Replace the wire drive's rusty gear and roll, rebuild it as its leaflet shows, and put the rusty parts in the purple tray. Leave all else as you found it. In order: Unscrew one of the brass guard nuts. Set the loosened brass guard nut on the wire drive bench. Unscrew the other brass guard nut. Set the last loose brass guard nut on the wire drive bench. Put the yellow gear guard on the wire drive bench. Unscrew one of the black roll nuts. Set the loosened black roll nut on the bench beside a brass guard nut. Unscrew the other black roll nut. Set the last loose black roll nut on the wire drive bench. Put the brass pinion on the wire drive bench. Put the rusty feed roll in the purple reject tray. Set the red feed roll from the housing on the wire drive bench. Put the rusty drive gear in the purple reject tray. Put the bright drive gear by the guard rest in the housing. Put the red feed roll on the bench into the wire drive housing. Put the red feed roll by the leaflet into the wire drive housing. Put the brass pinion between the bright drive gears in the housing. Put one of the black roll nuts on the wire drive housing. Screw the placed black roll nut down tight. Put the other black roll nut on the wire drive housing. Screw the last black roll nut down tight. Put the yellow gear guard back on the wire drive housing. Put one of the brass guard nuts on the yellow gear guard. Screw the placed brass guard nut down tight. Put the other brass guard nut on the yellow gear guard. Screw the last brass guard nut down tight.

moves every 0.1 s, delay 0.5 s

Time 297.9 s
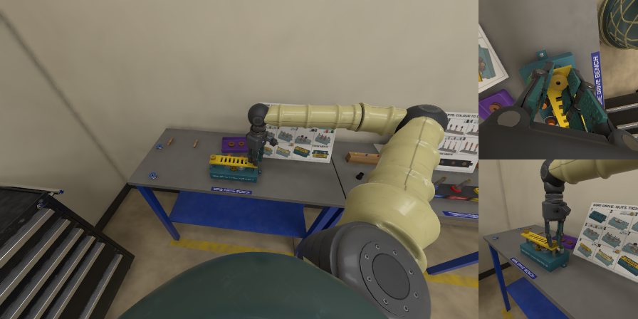C545 R518640397500600500428500431024e633571361 E465545

R500500499500552500500
R500500499500551500500e501504501
R500500499500551500500
R500500499500552500500
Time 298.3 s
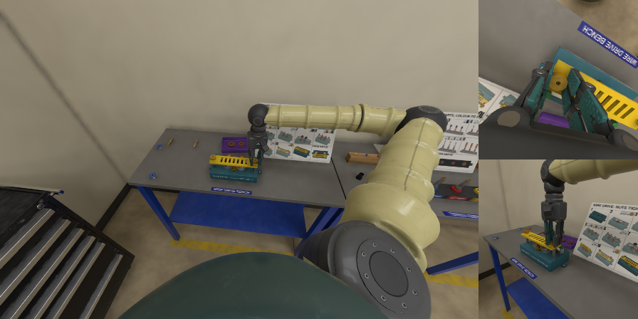C545 R518641397500600500401500512024e633571361 E465545

R500500499500552500514
R500500499500537500511
R500500499500514500500
R500499500500487500500
